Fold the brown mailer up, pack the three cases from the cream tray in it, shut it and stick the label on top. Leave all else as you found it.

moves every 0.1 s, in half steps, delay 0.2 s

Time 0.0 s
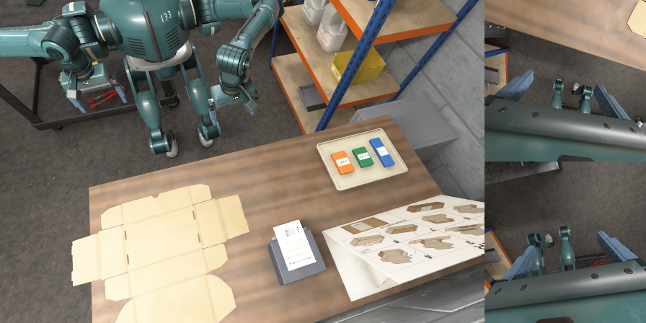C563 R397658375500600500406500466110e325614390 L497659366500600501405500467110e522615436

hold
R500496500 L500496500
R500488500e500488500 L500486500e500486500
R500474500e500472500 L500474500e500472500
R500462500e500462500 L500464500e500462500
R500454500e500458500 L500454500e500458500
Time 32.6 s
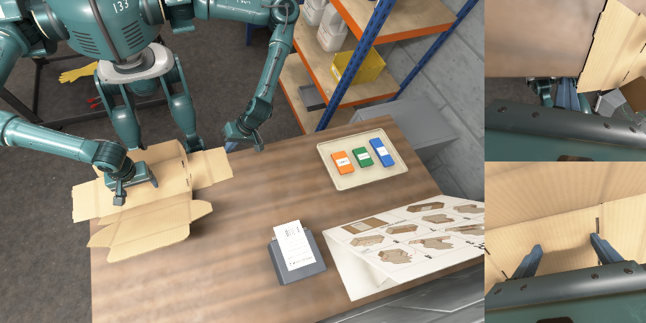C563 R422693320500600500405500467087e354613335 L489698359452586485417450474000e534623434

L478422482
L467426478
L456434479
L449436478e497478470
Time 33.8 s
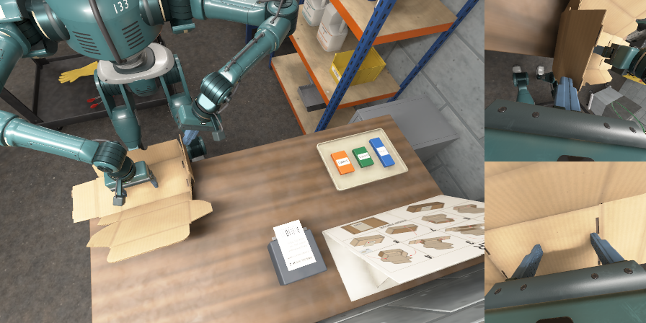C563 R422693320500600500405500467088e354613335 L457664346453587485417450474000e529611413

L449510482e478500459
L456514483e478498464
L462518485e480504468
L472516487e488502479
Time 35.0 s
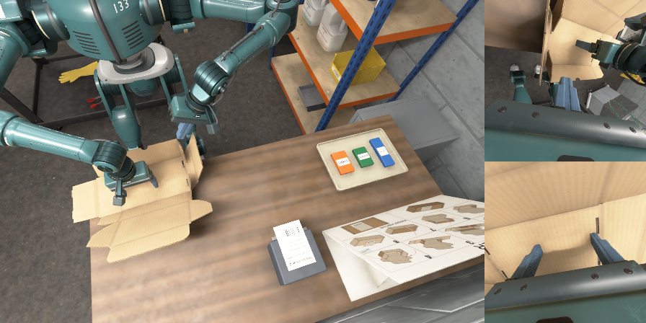C563 R422693320500600500405500467088e354613335 L458656347452586484417450474000e529608415

L503502496
hold
R494524501501498502497 L500502496502500499514
R492492497502502499500 L493504486503500492500
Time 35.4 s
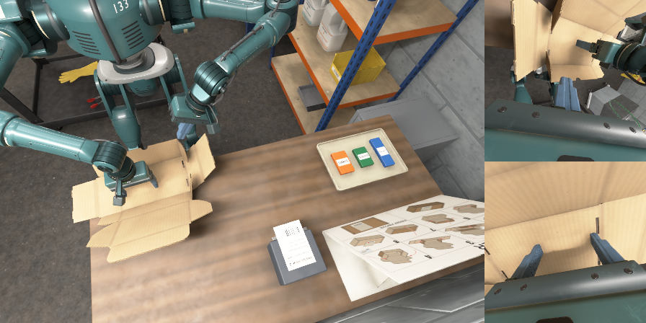C563 R422693320500600500405500467088e354613335 L458656347452587485417450474000e529608415

R488448494505508496484 L485506474506500484528
R482434491506512488500 L478504468506500480500
R471458490509514482483 L474504470506500480526
R466484490512514479500 L476506469507500479500
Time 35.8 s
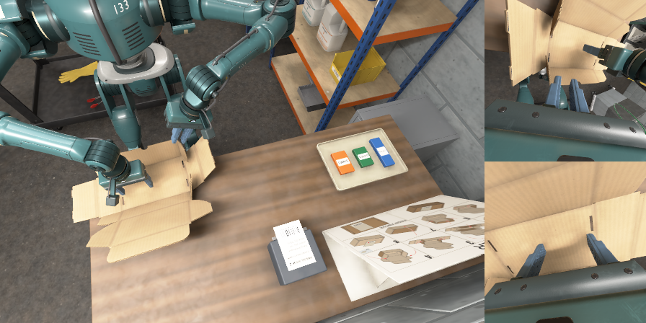C563 R421686319503600502404503471072e351611335 L456657343459590488414457473021e527607410

R466492490512514479483 L478506468507500479522
R466494490512514479500 L478506468505500478500
R464494491512514479483 L478504468505500478520
R464494491512514479500 L478506468506498480500e443476450
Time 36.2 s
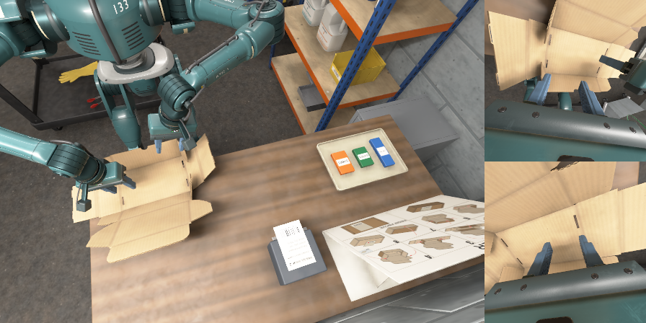C563 R414682317518598509403519483046e337611335 L451657336474596492408473471056e518602397

R466494490510514480483 L478508468506498480520
R466494490510516480500 L478518468506500480500
R464494486511516477485 L478532468506500480508
R464496482512514474500 L485570478506500484500
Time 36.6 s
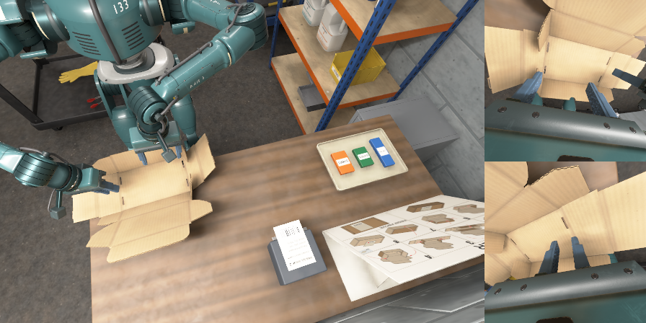C563 R406681315534593514407535495020e323615339 L447659329490599497405490470085e506598386

R464498471513514472490 L491606486
R465506446510516466500 L497626495501500497500e483556479
R465514419507518459500 L501622497
R471520399503516456500 L498592501
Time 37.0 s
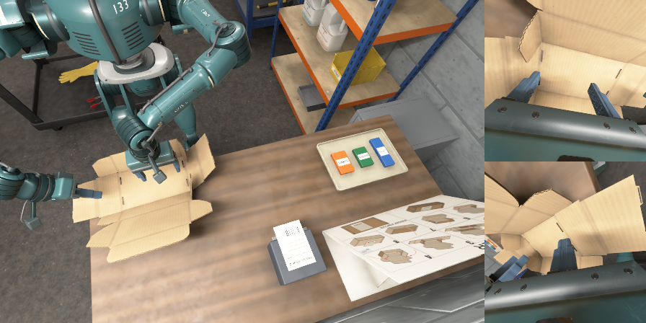C563 R397680307557580516418556512000e309622345 L444680325500600501405500470088e495606377

R484524392499512461500e537552489 L500552500
R524520417497508475500 L502530499
R564512453497504490500 L501530502
R560508482 L501532502
